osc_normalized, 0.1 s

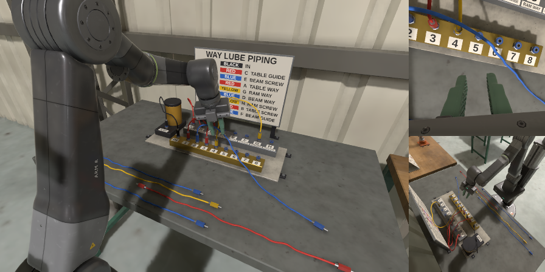R 621 -23 965, 25 -12 -96, 35 -91 20, 24. Base. Camera 27 -307 1356, 74 42 -53, 49 -87 0

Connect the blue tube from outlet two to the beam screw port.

[-0.024, -0.108, -0.009, -0.058, 0.068, 0.056, 0.19, 0.000, 0.000, 0.000]
